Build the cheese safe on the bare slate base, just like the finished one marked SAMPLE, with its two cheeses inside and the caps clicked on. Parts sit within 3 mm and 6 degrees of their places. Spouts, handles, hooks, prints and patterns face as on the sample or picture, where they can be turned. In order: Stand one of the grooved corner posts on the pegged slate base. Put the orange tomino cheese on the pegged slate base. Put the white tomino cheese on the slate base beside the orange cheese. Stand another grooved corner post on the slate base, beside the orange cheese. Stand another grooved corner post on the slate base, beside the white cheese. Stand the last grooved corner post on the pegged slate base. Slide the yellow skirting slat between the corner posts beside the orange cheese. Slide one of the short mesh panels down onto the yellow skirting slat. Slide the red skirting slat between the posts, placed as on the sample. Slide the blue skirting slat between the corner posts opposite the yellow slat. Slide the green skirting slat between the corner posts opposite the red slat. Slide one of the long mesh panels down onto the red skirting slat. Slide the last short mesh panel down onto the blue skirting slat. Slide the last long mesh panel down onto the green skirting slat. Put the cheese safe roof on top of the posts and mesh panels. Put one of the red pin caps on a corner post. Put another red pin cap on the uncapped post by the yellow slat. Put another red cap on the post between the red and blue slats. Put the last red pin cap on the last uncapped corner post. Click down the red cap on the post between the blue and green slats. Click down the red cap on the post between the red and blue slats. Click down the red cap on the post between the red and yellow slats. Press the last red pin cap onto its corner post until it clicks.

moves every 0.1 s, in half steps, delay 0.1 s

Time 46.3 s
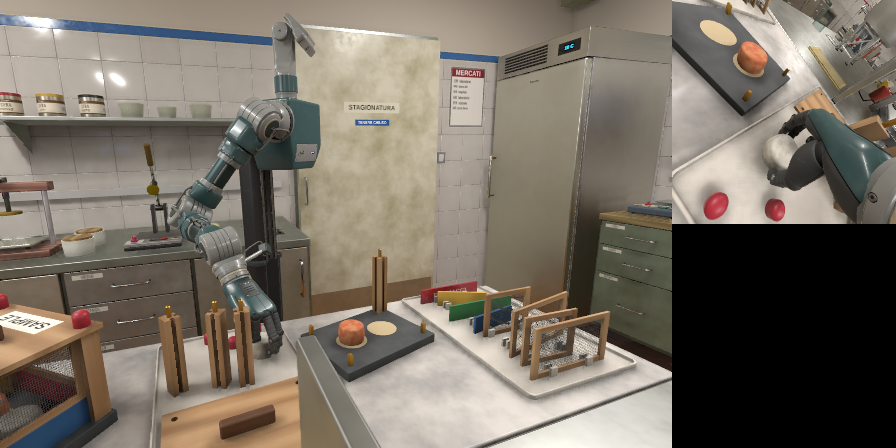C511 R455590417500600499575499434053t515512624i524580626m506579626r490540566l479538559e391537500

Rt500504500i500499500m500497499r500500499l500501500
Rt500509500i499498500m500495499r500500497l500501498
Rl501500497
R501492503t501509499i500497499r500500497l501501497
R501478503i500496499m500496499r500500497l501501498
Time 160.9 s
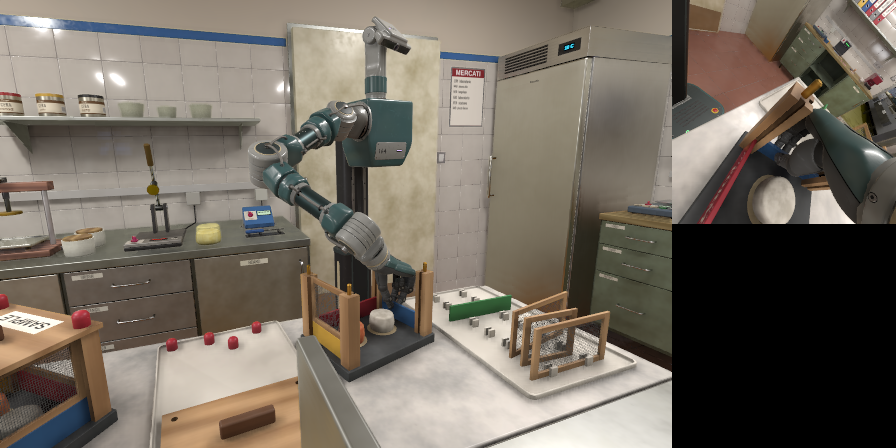C511 R529582447507600506579491561001t514538624i523555625m506554625r490543556l478542551e454501475

hold
Rt500508497i500496498m500495497
Rt500503499i500499499m500498499
R501500503t500499500i500501500m500501500
Rt500499500i499501500m500502500
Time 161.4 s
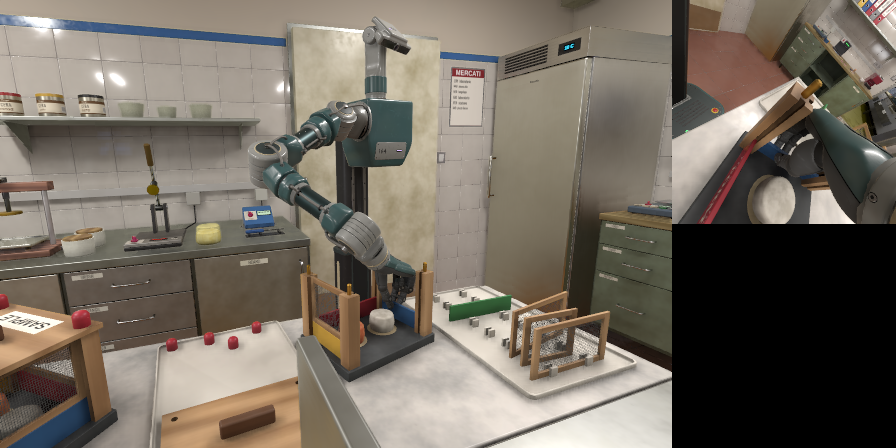C511 R529582447507600505579491561003t514537624i524555625m506554625r490543556l478542551e454501475

Rt500498500i499502500m500502500
Rt500498500i500503500m500503500
Rt500496500i500504500m500504500
Rt500498500r500498502l500499501
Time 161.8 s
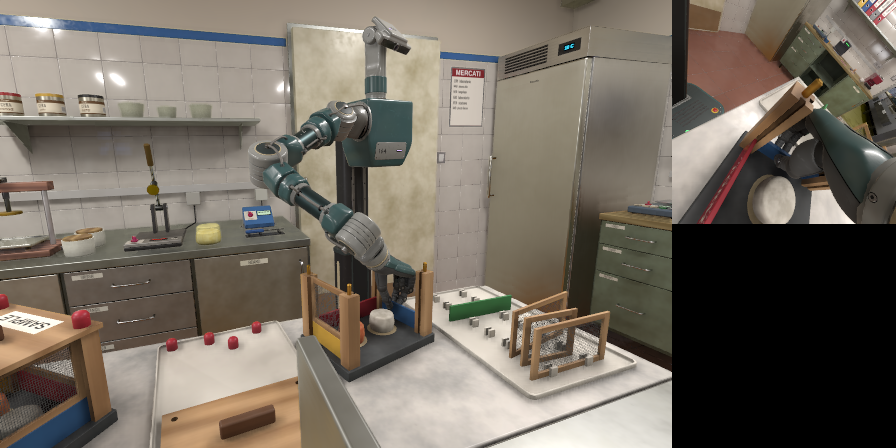C511 R529582447507600505579491561007t514535625i523557625m506557625r490543556l478542551e454501475

Rt501499500r500498506l501498505
R501496503t501498500i501502500m500503500r500500505l500499504
R501480503i501502500r500499503l500499503
R502464504500502500500r500500502l500500502
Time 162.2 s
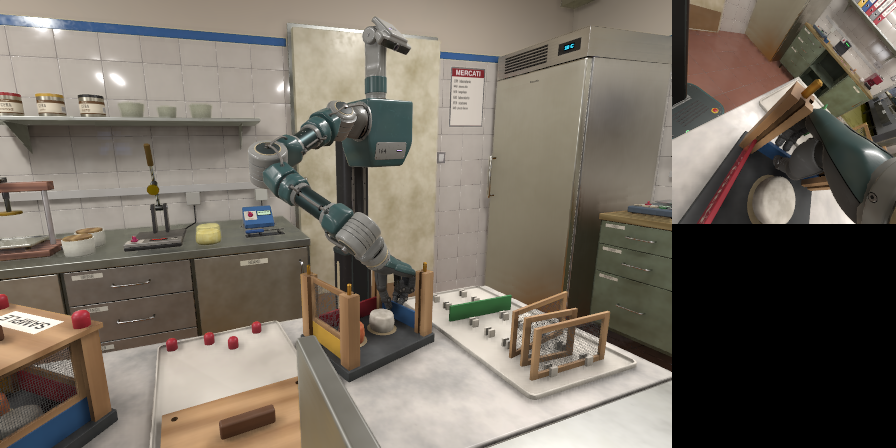C511 R529582447507600506579491561014t515533625i523561625m506561625r490541561l478540555e454501475

R511456505500508500500r500500503
R520458505500516500500r500501503l501500502
R528466508500526500500r500500502
R533476508498534499500r500500502l500500502
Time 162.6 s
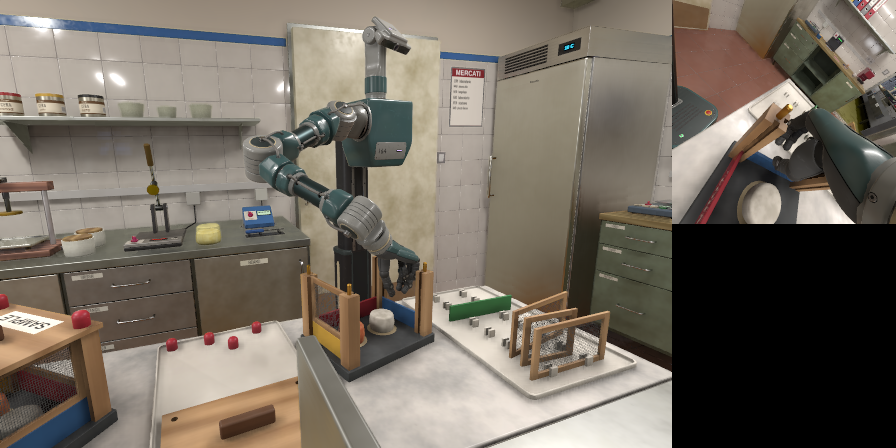C511 R532573447508600505584491554016t515531624i524562625m506562625r490541564l478540557e451497476

R535484507498538499500
R539486509500538500500r500499501
R539490509499538502500r500499501l501500501
R540492510499538502500
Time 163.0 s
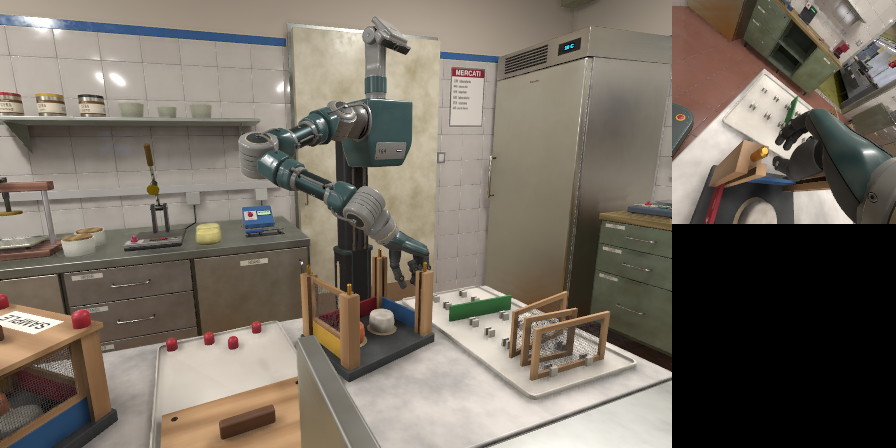C511 R539570449508600503595491529016t515531624i524562625m506562625r490541566l478540559e448495477

R540494510500538500500l501499501e500490496
R541494509500540500500
R541496509500540500500
R542496511500538500500
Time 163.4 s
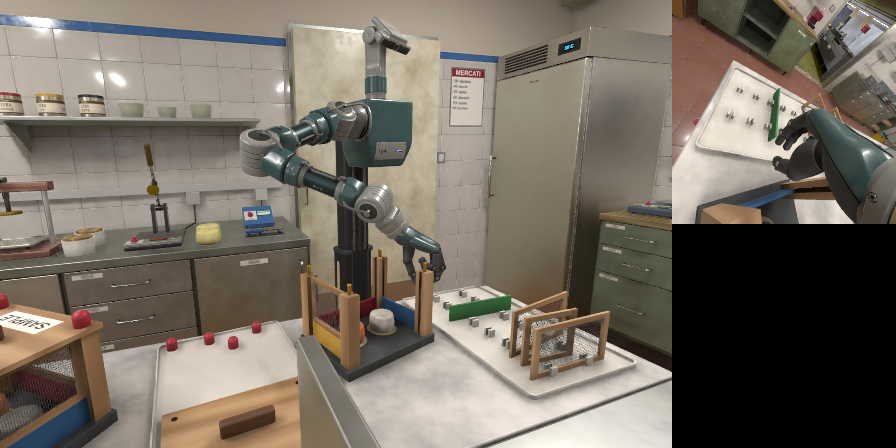C511 R548569450508600500600492500016t515531624i524562625m506562625r490540566l479539560e449493476

R540496510499538502500
R540498510499540502500
R541500509498540499500
R541500509498540499500
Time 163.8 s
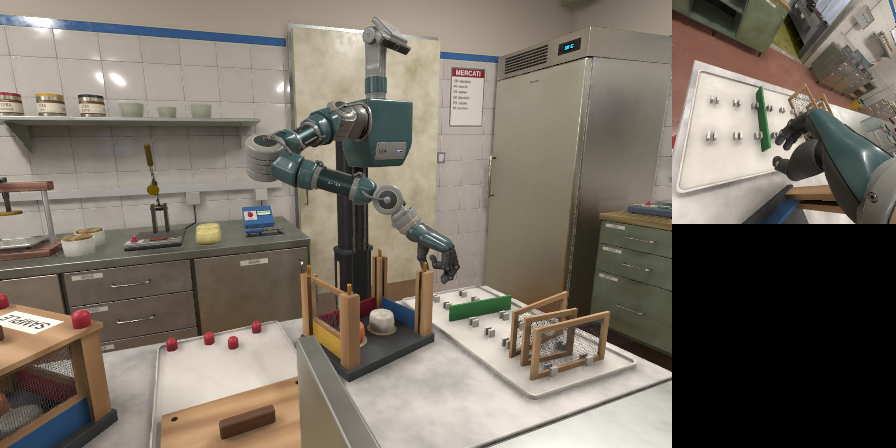C511 R556568451507600498596493472016t515531624i524562625m506562625r490540566l479539560e452496475

R541500509500540500500
R541500509499540502500
R541500509499540502500
R541502509498540499500
